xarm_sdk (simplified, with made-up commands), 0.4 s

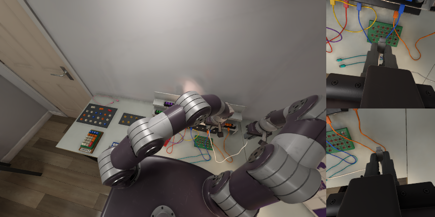R 401 -412 232, 6 0 -100, 0 -100 0, 11. L 420 -192 227, 14 0 -99, 1 -100 0, 13. Base. Camera 14 13 908, 57 13 -81, 22 -97 0
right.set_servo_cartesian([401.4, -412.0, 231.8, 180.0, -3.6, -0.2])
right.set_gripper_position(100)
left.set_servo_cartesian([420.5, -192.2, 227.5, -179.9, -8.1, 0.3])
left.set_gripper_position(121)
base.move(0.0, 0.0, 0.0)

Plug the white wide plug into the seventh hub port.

right.set_servo_cartesian([401.2, -411.9, 231.9, 180.0, -3.6, -0.2])
right.set_gripper_position(1)
left.set_servo_cartesian([420.3, -192.1, 227.6, -179.9, -8.1, 0.3])
left.set_gripper_position(0)
base.move(0.1, 0.0, 0.0)
